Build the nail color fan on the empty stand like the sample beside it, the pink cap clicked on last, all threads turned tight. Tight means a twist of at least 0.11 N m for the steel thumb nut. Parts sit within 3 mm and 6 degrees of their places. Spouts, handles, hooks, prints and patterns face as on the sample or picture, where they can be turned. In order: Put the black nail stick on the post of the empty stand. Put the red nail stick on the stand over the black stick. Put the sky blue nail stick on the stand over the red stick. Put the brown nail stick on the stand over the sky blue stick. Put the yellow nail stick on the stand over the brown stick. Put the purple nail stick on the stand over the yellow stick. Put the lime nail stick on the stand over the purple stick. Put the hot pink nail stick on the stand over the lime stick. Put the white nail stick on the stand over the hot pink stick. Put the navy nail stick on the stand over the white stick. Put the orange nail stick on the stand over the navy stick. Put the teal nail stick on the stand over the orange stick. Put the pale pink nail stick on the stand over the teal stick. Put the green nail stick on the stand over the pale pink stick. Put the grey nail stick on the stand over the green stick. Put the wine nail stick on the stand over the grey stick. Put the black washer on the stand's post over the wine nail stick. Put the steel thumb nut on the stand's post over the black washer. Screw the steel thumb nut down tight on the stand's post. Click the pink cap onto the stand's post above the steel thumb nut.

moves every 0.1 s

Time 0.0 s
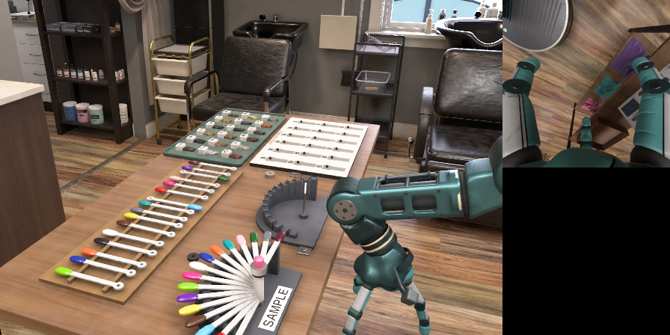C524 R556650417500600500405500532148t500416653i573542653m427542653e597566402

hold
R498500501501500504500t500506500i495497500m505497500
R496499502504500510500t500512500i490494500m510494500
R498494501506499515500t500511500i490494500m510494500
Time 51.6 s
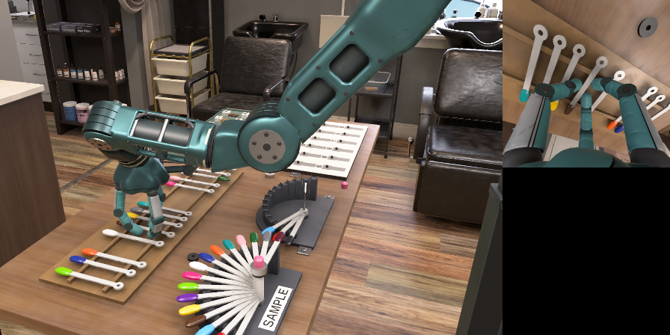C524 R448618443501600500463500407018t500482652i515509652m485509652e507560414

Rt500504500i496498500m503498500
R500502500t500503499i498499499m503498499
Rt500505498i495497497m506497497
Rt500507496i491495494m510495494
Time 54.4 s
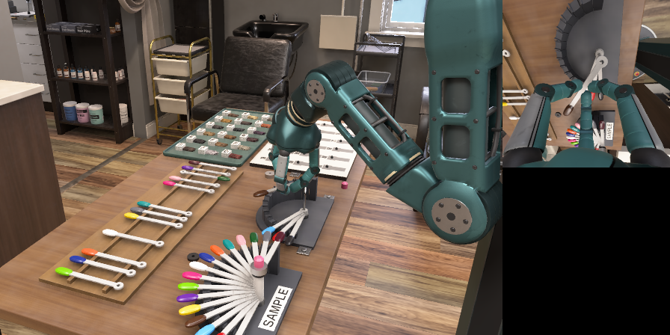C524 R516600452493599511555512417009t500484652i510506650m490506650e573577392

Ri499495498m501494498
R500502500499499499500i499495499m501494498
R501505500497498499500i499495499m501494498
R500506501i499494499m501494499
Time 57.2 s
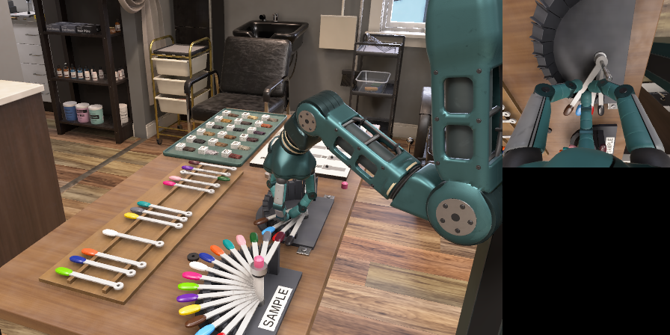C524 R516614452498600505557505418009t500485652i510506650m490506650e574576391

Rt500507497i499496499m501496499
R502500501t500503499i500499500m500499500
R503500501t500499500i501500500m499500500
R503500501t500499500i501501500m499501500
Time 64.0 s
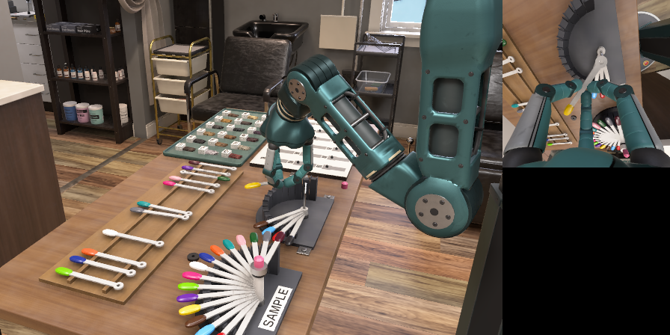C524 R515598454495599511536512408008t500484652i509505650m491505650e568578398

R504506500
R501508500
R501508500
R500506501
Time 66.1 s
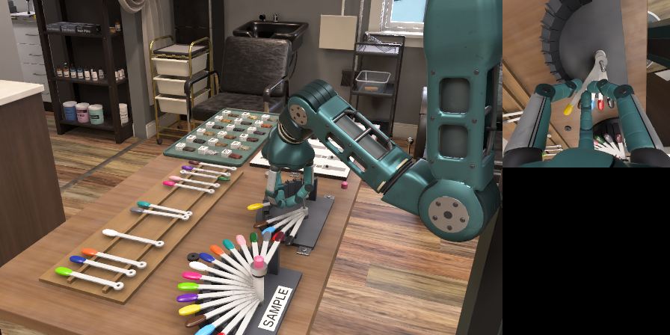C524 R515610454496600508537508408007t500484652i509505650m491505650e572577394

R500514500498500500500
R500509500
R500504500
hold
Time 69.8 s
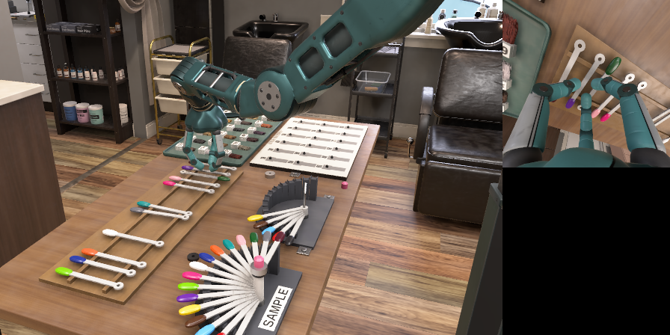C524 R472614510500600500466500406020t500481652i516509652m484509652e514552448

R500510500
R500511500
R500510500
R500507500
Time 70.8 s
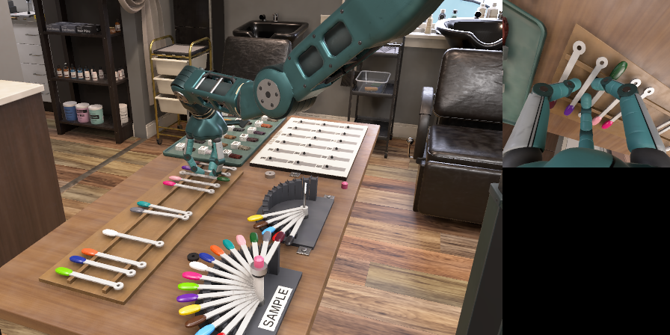C524 R472618510500600500466500406018t500482652i515509652m485509652e513551448

Rt500502500i498499500m502499500
Rt500502498i497498498m503498498
Rt500506497i493496496m507496496
Rt500508496i491495495m509495495
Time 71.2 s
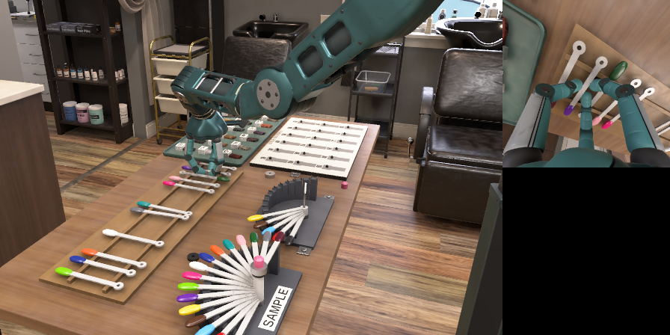C524 R472618510500600500466500406012t500484652i512507651m488507651e513551448

hold
Ri493496496m507496496
hold
hold
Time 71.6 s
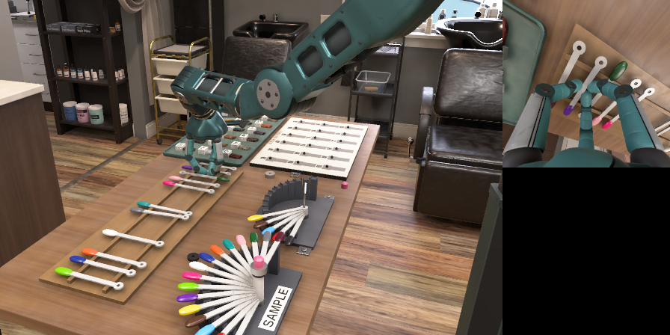C524 R472618510500600500466500406008t500484652i509505650m491505650e513551448

R500495500
R502488498
R509484489501497500500
R517485478502494500500
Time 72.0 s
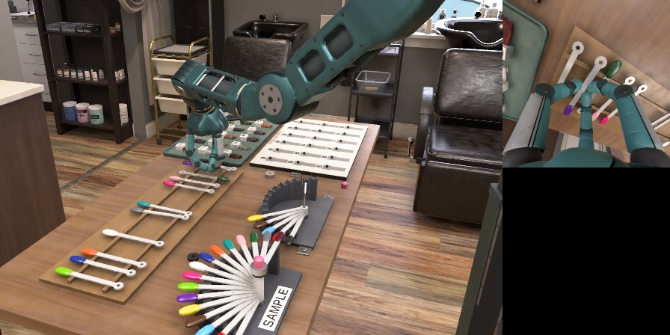C524 R473614508500600501468501405007t500484652i509505649m491505650e516555445

R525486467502492500500
R531485460502489499500
R535486455502487499500
R537486452503487499500
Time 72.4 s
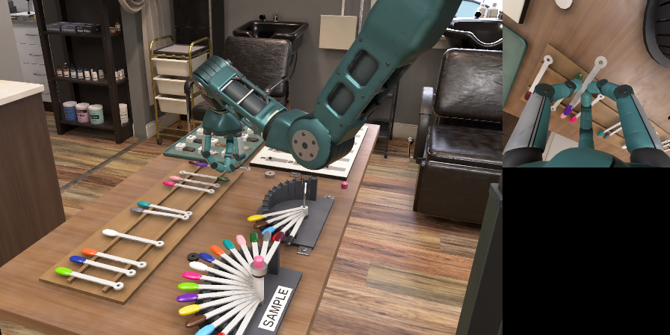C524 R486608493500600505482504402007t500484652i509505649m491505650e530569431

R539486450503486499500
R540485449503486499500
R540485449502486499500
R538486451502486499500
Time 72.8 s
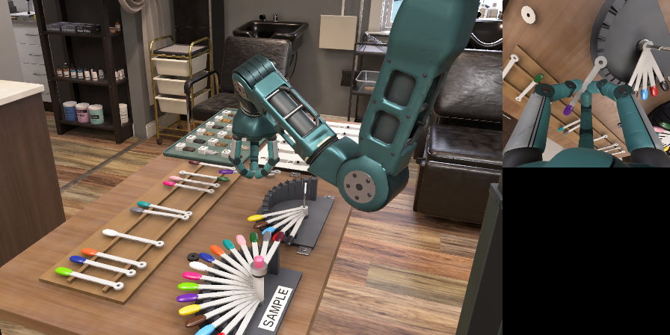C524 R502602472499600510502510400007t500484652i509505649m491505649e549578413

R534488456502487499500
R526491466502490499500
R516495478501494500500
R507502490
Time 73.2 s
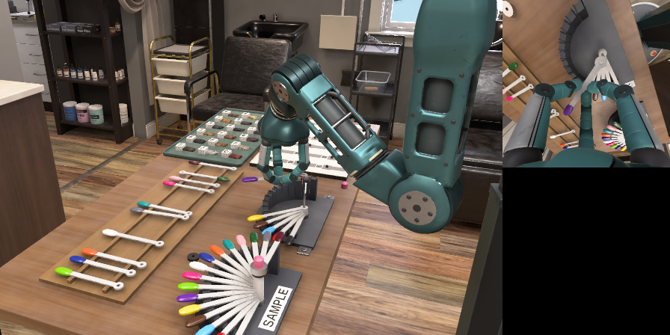C524 R514598457498599513516513402007t500484652i509505649m491505649e564578402

R502507498
R500509500499500499500
R500508500
R500506501
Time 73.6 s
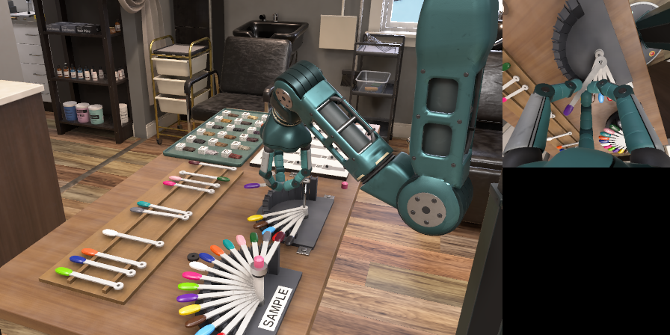C524 R514601457498599512517512402007t500484652i509505649m491505649e566578400

R500504501
R499502500
R499501499
hold
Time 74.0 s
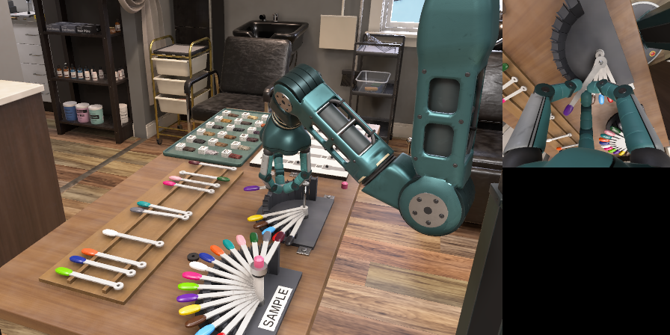C524 R514602457498599512517512402007t500484652i509505649m491505649e566578400

R501500499
R501500500
hold
hold
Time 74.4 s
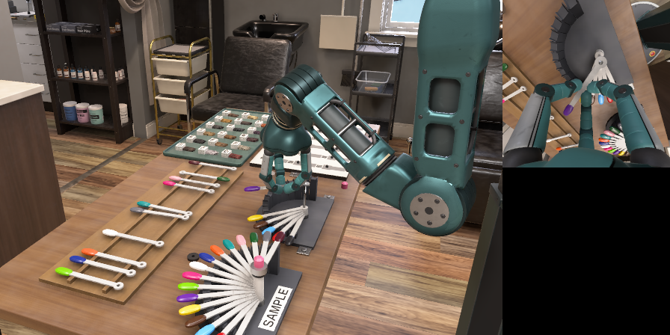C524 R514602457498599512517512402007t500484652i509505649m491505649e566578400

R500503500
R500507500
R500511500500499501500
R500515500
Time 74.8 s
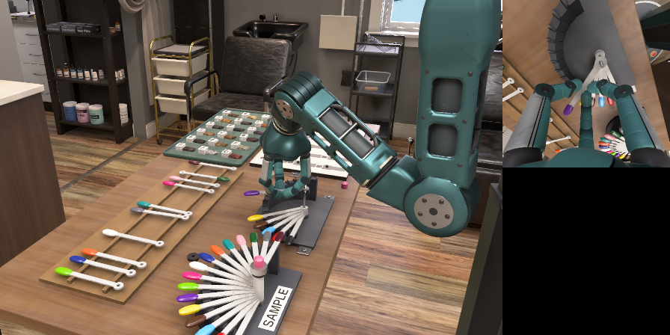C524 R514606457497599512517512402007t500484652i509505649m491505649e568578399

R501517499
R500517500501500501500
R500513500
R500509500500500500500
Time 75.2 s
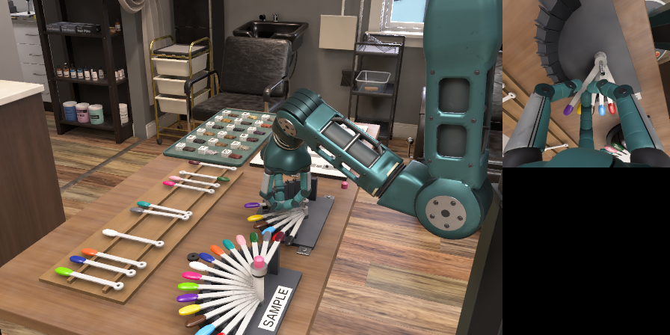C524 R514612457497599513517513402007t500484652i509505649m491505649e571577397

R500504500
hold
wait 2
R502500500t500507497i496498498m504498498
R503500500t500502498i502501500m498501500
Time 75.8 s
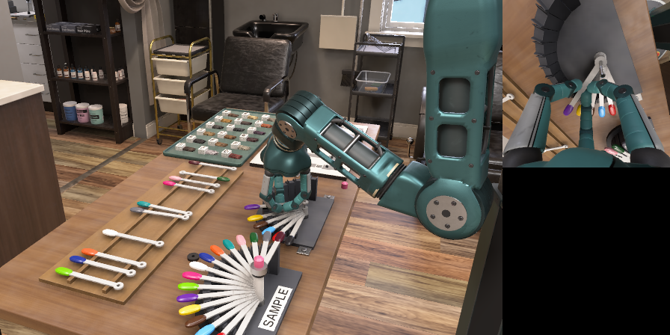C524 R514613457497599512517513402007t500484652i509505649m491505649e571577396

Rt500496500i508505502m492505502
Rt500494500i510506503m490506503
Ri510506503m490506503
hold
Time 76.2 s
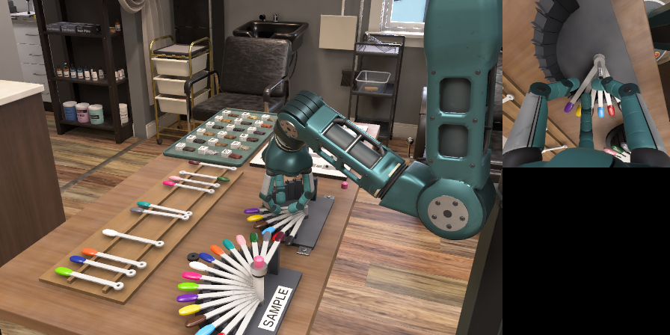C524 R515613457497599512517513402023t500478652i517510652m484509651e571577396

R500500499t500497500i506503501m492505502
R499495499t500495501i507504501m489506502
R496489498i504502500m489506501
R484488491500503500500m496502500
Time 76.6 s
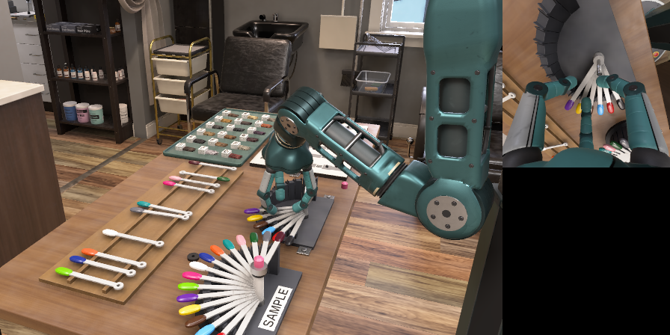C524 R515610456497599512517513402040t500474653i524514653m474515653e571578397

R469492481499506500500t500499500m502499500
R455497473498508500500i499500500m504498500
R447500468497509500500
R444502465497510500500
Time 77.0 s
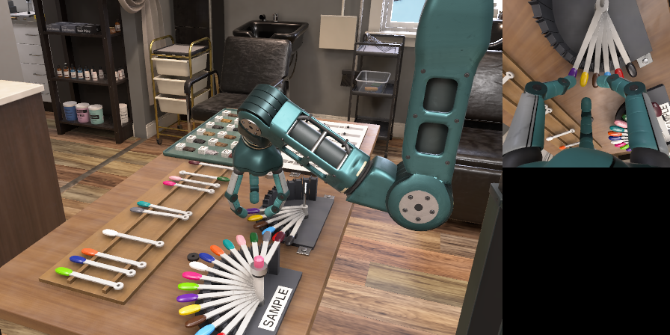C524 R498608446498599511507511401039t500473653i524514653m476514653e558579405

R443502464497510500500
R444502465497510500500
R444501465496510501500
R444501465496511502500
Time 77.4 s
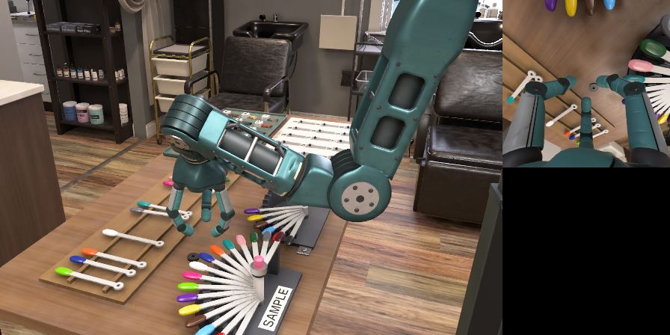C524 R474609430499600507492507401038t500473653i524514653m476514653e535575406

R445502466497510504500
R445502466497510504500
R446502466496510502500
R452501470497509499500
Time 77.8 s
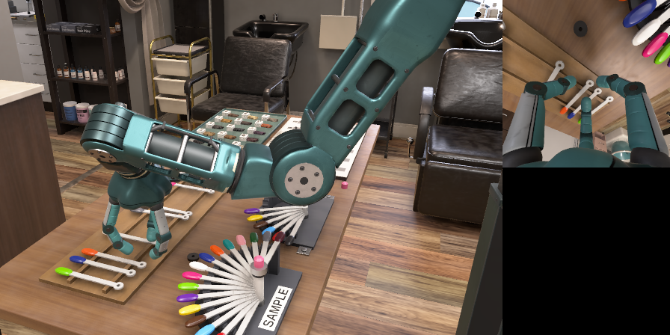C524 R451610416496600503476502403038t500473653i524514653m476514653e513565401

R458502474498507497500
R464503478498506497500
R473504483498505499500
R482506489499504500500
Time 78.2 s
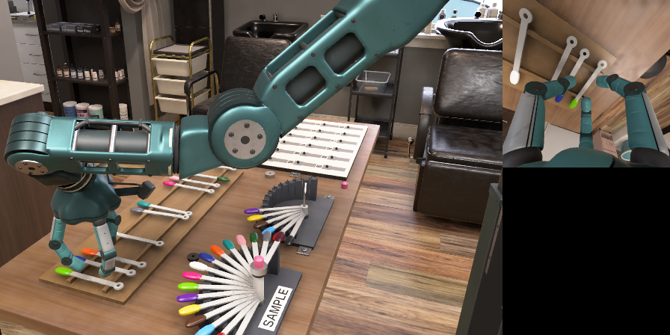C524 R435611406500600501467501406038t500473653i524514653m476514653e495549397

R492508495
R499507499
hold
R501502500
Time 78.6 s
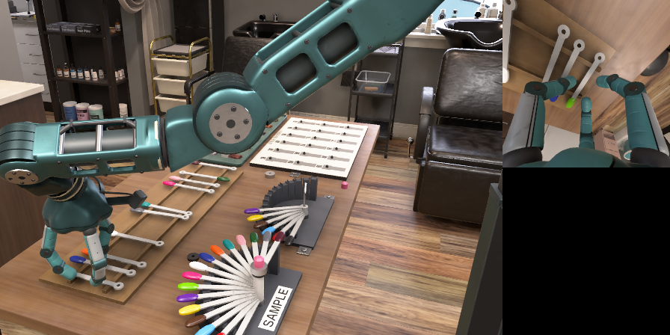C524 R433614404500600501466501406038t500473653i524514653m476514653e492545396

R500501500
hold
hold
hold
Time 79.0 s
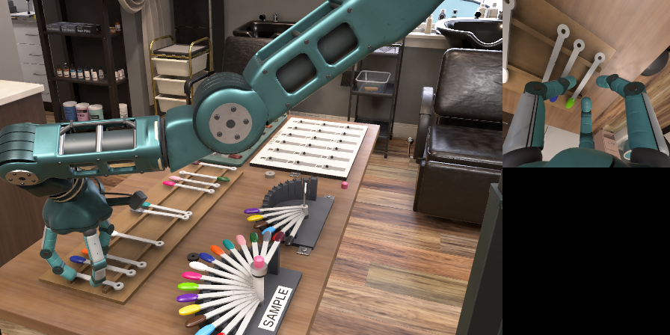C524 R433614404500600501466501406038t500473653i524514653m476514653e491545396

R501505500t500505500i496498500m505497500
R501510500t500511500i491495500m510494500
R501511500t500513500i489494500m511494500
R500509500t500503499i496498499m504497498
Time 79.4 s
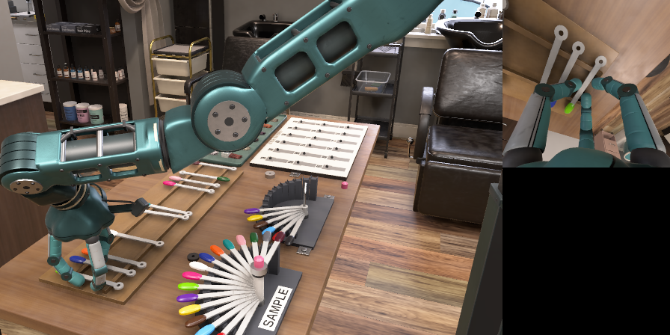C524 R434618404500600501466501406017t500484653i515509653m485508653e491544396

R499506500t500506497i491495496m509495496
R499503500t500501500i499499500m501499500
R500502500t500504499i496498499m504498499
Rt500507498i494496497m507496497
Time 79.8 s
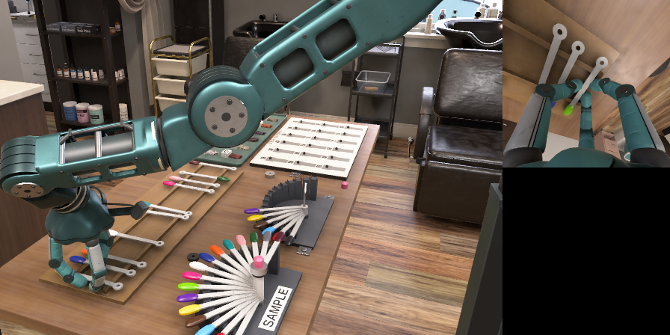C524 R433618404500600501466501406012t500484652i512507652m488507652e490543396

Rt500509496i490494494m510494494
Ri492495495m509495495
R500501499t500509496i494496497m507496496
R500495500i495497498
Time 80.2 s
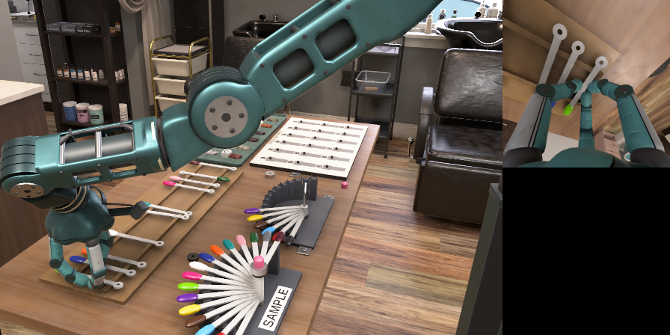C524 R433618404500600501466501406008t500484652i509505650m491505650e490543396

R502489501i496497498m505496497
R511486508500499500500
R522487515501497500500
R530490520501497501500i496496498m505496498
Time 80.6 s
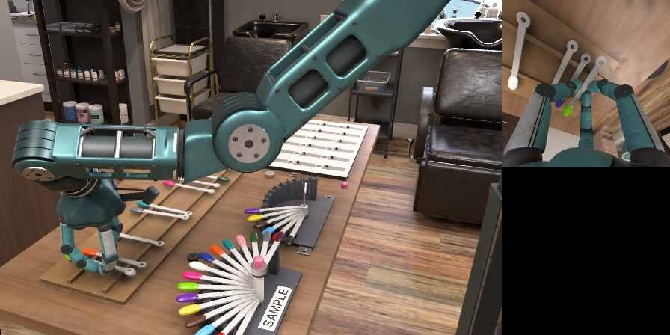C524 R439613408500600501468501405008t500484652i509505650m491505650e497552398

R533492522501497505500i496496498m504496498
R535493523501497508500t500510495i496496498m504495497
R538493524502496508500i497496497m504495496
R545491530503495506500i497496497m504495496
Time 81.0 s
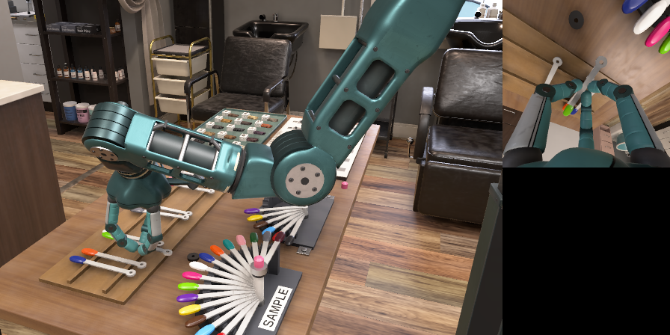C524 R454610418489599503473500404008t500484652i510505650m491505650e516567402

R552490535504494502500i497495497m504495497
R555489537504494497500i497495498m503495498
R554489537504495493500i497495498m503495498
R553490537503495490500i497495498m504494497
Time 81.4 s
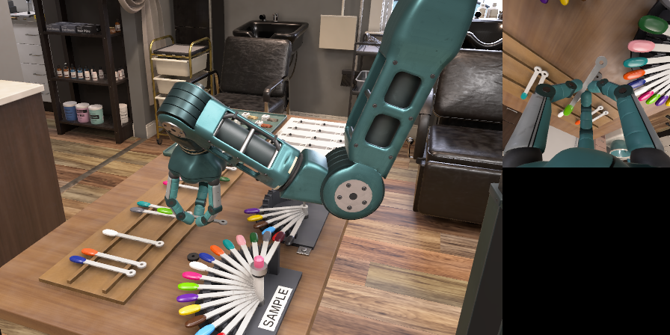C524 R477605434493600507481506402008t500485652i510506650m491505650e536575406

R553490537502494489500t500510495i497495498m504494497
R554489537502494493500i498495498m503494497
R554489536503494497500t500511495i498495498m503494498
R553490535503494499500i498495498m503494498
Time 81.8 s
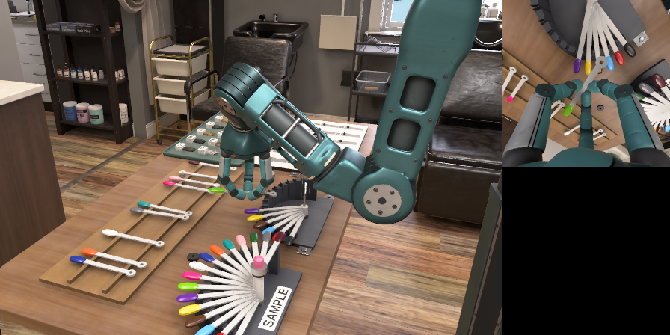C524 R500600450500600510491510401008t500485652i510506650m491505651e549578408

R548491532503495499500i498495498m503494498
R536493525503496499500i498495498m503494497
R523497516502497499500i498495498m503494497
R511502508i498495498m503493497
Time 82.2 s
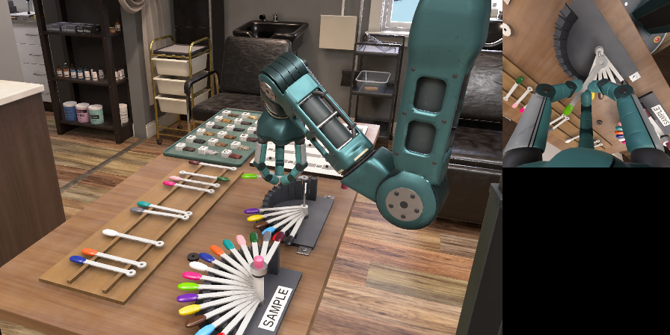C524 R513598459500599512496512401008t500485652i510506650m491505650e559579405

R503506503i499495499m502494498
R500508500i499495499m502494498
R500508500i499494499m502494498
R500506501i498494498m502493498
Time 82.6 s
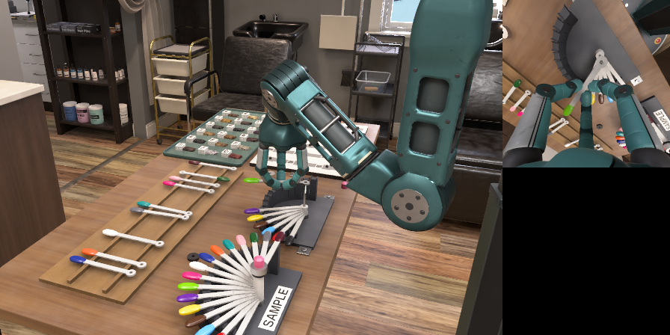C524 R514601460501599512496512401009t500485652i510506651m491505651e561579404

R500505501i498494498m502493498
R499503500i499494498m502493498
R498502499i499494498m502493497
R499500498i499494498m502493497
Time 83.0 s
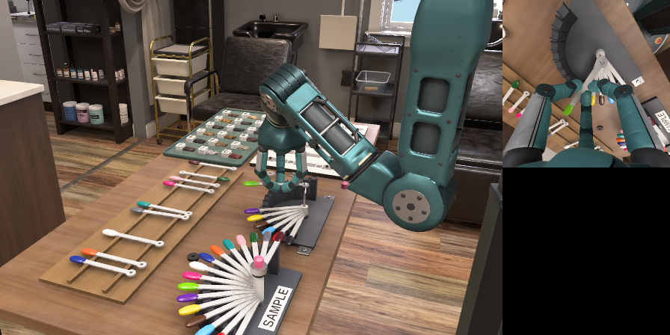C524 R513602459501599512496512401008t500485652i510506651m491505651e561579403

R501500499i499494498m502493497
Rt500509496i493496496m507496496
hold
R500500501
